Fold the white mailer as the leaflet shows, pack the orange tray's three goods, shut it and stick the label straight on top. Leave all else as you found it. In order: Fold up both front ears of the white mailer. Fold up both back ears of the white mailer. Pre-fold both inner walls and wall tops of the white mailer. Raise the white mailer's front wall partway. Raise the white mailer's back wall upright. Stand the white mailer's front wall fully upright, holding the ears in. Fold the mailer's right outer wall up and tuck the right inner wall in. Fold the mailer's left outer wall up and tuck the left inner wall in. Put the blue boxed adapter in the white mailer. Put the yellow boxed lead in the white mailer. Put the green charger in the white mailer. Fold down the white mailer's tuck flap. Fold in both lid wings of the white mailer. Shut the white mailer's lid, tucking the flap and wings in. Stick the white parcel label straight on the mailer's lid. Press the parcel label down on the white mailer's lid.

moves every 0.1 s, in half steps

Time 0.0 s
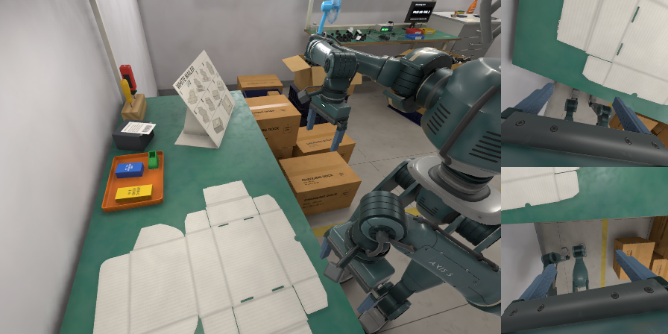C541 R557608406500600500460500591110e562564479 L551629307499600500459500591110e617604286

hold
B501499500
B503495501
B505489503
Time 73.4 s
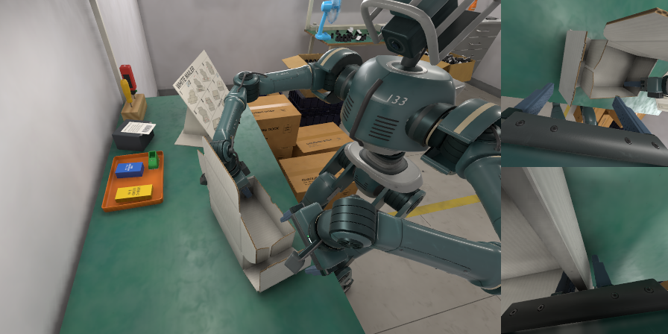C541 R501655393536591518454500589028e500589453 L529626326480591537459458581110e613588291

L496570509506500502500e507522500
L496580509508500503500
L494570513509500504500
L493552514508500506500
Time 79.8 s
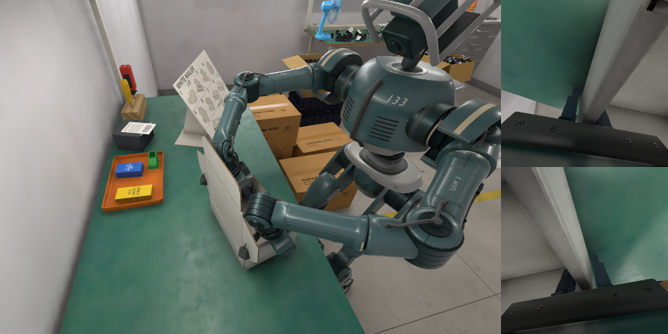C541 R501655393537591519454500589028e500590453 L527654340534593514454503589022e579593310

L511524498491510482500
L509526501
L510530502500508483500
L510532502
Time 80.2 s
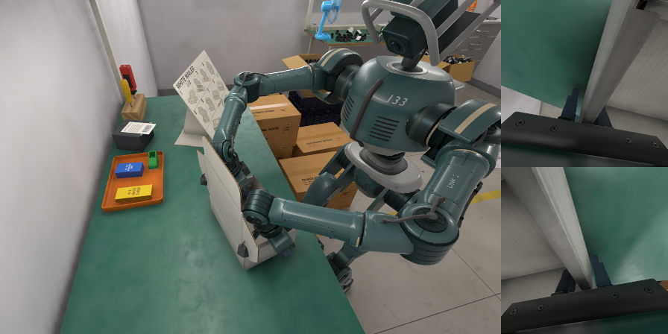C541 R501655393537591519454500589028e500590453 L527654340536593509456508589023e577592311

L510532502
L510532502
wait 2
L509530504501506484500
L508522506507504486500
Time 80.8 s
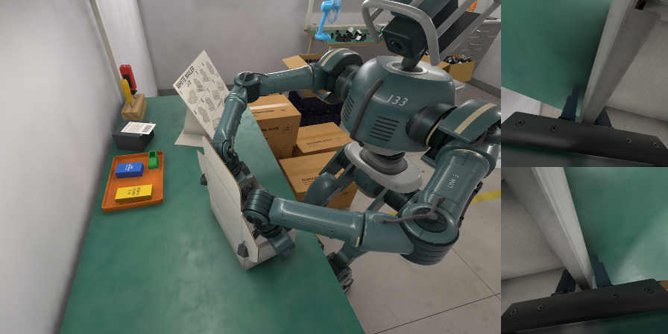C541 R501655393537591519454500589028e500590452 L527655340535593509456508589022e577592311

L508512510512502489506
L506504512514498490500
L505498511516498491500
L504500508
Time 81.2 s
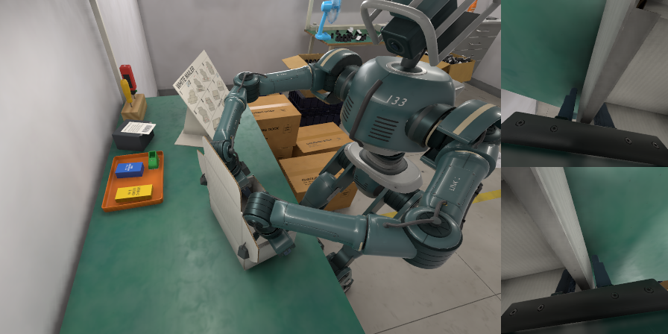C541 R501655393536591519454500589028e500590453 L527653341535592517455500589028e579593310

L505504503505500493500
hold
hold
hold
hold
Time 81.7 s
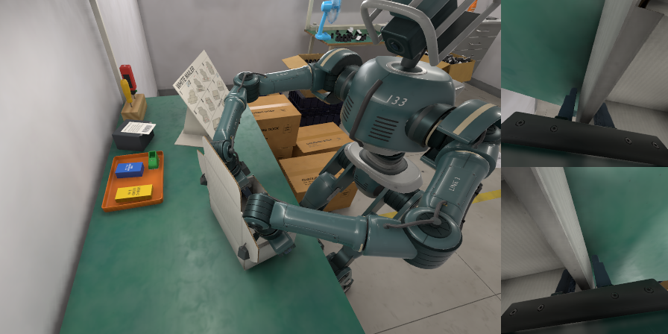C541 R501655393536591519454500589028e500589453 L527653342536591519454499589028e579593310

L504502501
L509496501501498496500
L509492501
L506490499499498497489
